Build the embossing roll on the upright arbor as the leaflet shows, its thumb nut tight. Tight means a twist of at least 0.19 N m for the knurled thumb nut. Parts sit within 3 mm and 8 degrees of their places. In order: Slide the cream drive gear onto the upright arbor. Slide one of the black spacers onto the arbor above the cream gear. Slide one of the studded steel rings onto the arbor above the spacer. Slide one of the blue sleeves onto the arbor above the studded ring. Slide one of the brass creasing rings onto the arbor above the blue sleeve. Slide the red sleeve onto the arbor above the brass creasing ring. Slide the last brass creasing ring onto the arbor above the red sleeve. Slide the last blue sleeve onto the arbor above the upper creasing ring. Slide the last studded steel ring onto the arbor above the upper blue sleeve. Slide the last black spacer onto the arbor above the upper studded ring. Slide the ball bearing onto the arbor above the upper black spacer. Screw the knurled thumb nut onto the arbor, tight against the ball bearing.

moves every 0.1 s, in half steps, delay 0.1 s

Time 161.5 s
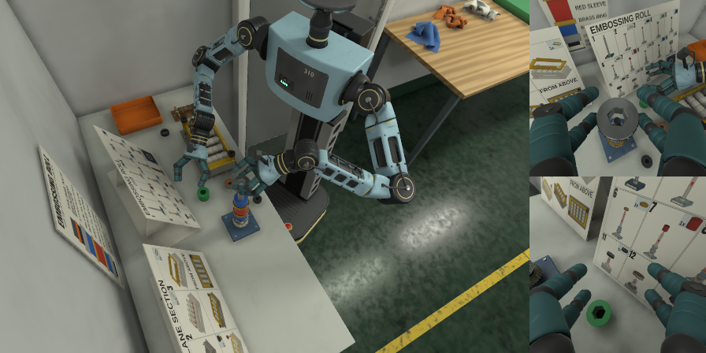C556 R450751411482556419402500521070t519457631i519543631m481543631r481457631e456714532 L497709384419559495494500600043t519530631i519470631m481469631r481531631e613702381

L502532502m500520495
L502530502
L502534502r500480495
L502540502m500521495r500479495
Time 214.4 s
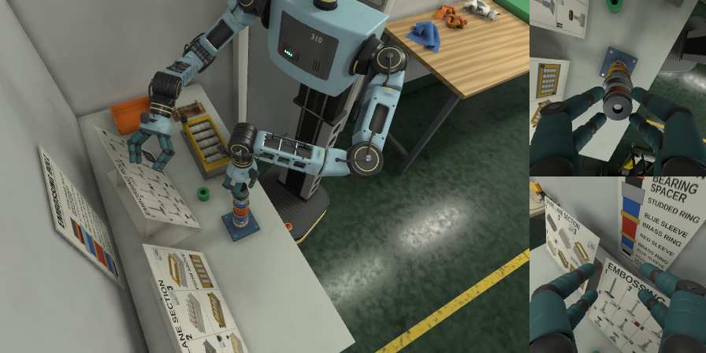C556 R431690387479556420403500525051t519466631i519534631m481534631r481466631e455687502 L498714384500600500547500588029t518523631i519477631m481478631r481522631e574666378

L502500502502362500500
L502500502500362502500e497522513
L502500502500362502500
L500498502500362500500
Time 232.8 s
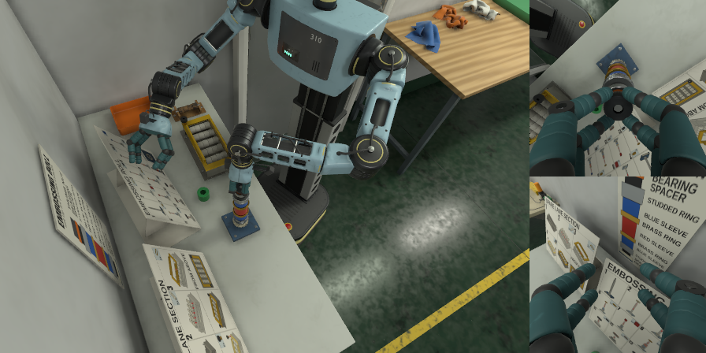C556 R431690387479556420403500525051t519466631i519534631m481534631r481466631e455687502 L498715384500600500475500403010t520513629i519487630m481489629r481513630e574655374

L504496499498544500500
L504496499498532500500i500517493r500484493
L504498501500498500500
hold
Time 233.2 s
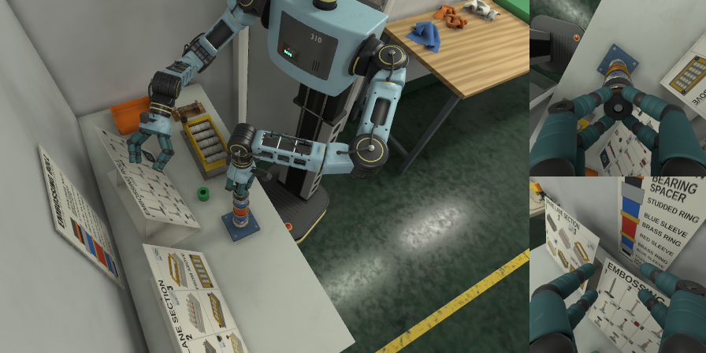C556 R431690387479556420403500525051t519466631i519534631m481534631r481466631e455687502 L498715384500600500453500412009t520512629i519486630m481490629r481513630e574655374

hold
hold
hold
L504498499500508500500t499493497i500516493m500511494r500485493
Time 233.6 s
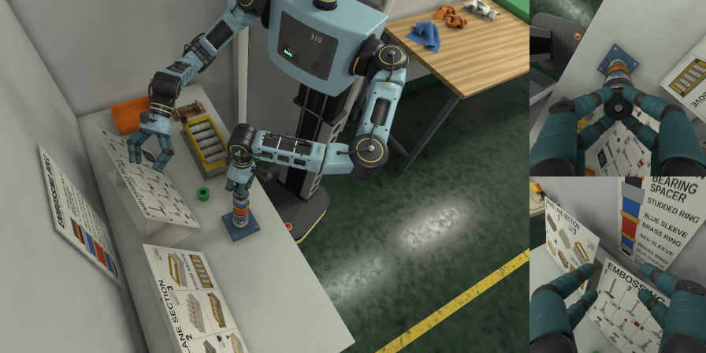C556 R431690387479556420403500525051t519466631i519534631m481534631r481466631e455687502 L498715384500600500458500409009t520512629i519487630m481490629r481513630e574655374

L504498499500516500500
L504498499500516500500
Lt498494498i500515493m500510495r500486494
hold
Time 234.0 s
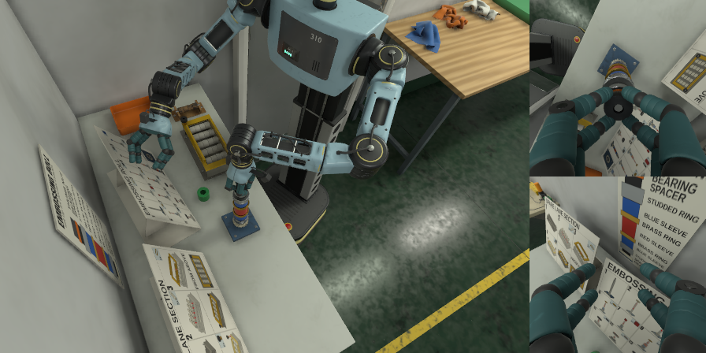C556 R431690387479556420403500525051t519466631i519534631m481534631r481466631e455687502 L498715384500600500451500413009t520512629i519487630m481490629r481513630e574655374

hold
Lt499495498
Lt499499500i500509496m500504498r500493497
Lt499508501i500497499m500493501r500504500
Lt498513502i500489501m500485502r500512501
Lt498514502i500488501m500484502r500513501
Lt499510501i500488501m500485501r500512501
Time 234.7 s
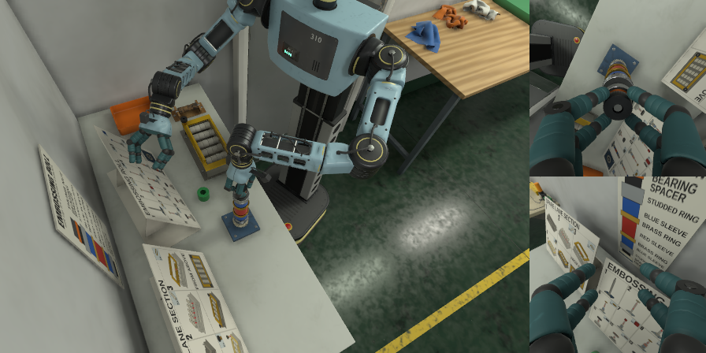C556 R431690387479556420403500525051t519466631i519534631m481534631r481466631e455687502 L498715384500600500451500413028t519523631i519478631m481479630r481521630e574655374

Lt500504501i500495501m500493501r500505501
Lt500501500m500499500
Lt500499500i500501500
hold
Lm500501500
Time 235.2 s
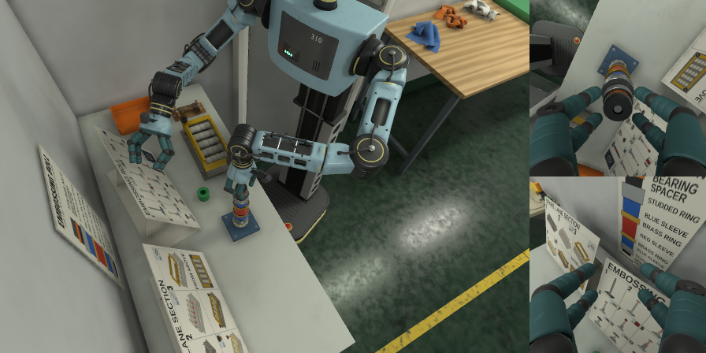C556 R431690387479556420403500525051t519466631i519534631m481534631r481466631e455687502 L498715384500600500451500413036t519526631i519474631m481474631r481527631e574655374

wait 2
L502478502t500512500i500488500m500488500r500512500
L505456503t500517500i500483500m500483500r500517500
L516430500
L532416497
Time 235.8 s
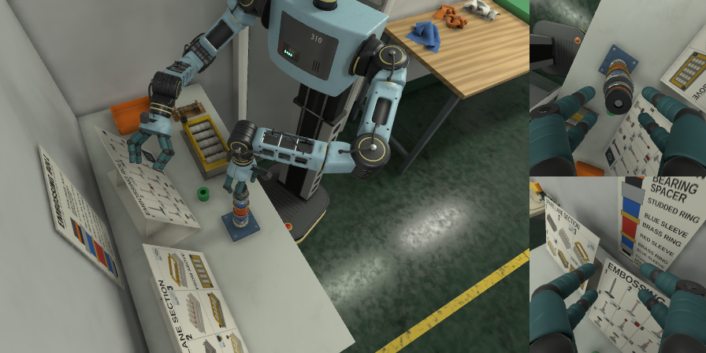C556 R431690387479556420403500525051t519466631i519534631m481534631r481466631e455687502 L499708384500600500451500413064t519541631i519461631m481461631r481540632e575652373

L563428490
L591448483500500500500
L607470482
L607480484e599484492
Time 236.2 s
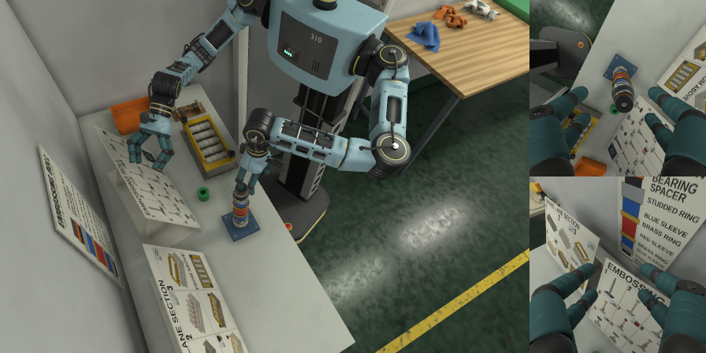C556 R431690387479556420403500525051t519466631i519534631m481534631r481466631e455687502 L512698382499600500451499413070t519543631i519457631m481457631r481543631e588648370

L590488488
L566492491
L536496496
L516498498
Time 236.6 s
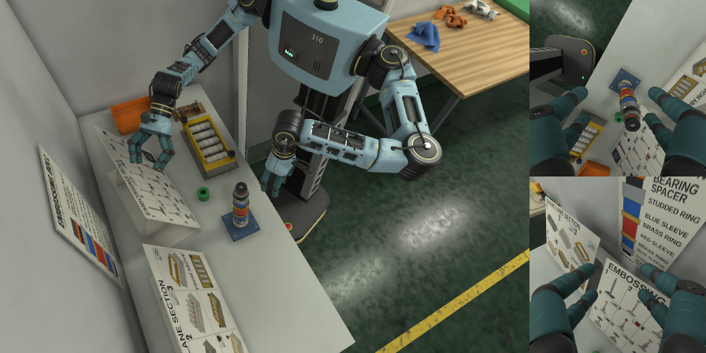C556 R432690387479556420403500525051t519466631i519534631m481534631r481466631e455687502 L525696380499600500451500413070t519543631i519457631m481457631r481543631e601646369

hold
hold
hold
hold
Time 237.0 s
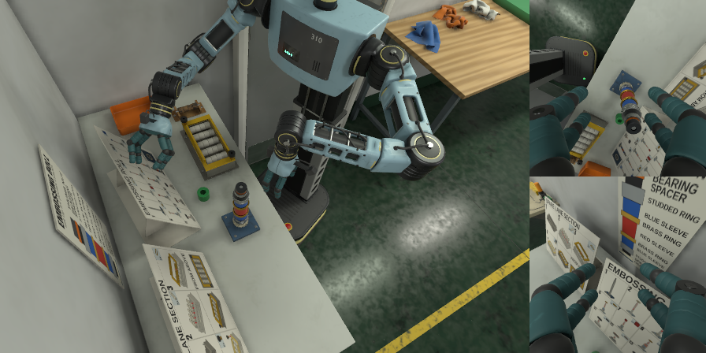C556 R431690387479556420403500525051t519466631i519534631m481534631r481466631e455687502 L526696379500600500451500413070t519543631i519457631m481457631r481543631e601646369

hold
hold
hold
hold
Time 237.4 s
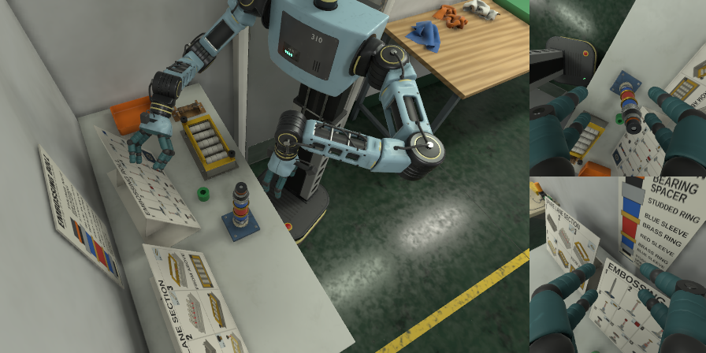C556 R432690387479556420403500525051t519466631i519534631m481534631r481466631e455687502 L526696379500600500451500413070t519543631i519457631m481457631r481543631e601646369

hold
hold
hold
hold
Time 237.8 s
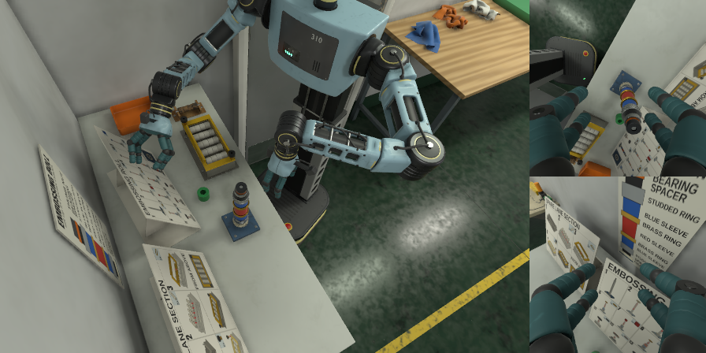C556 R431690387479556420403500525051t519466631i519534631m481534631r481466631e455687502 L526696379500600500451500413070t519543631i519457631m481457631r481543631e601646369

done
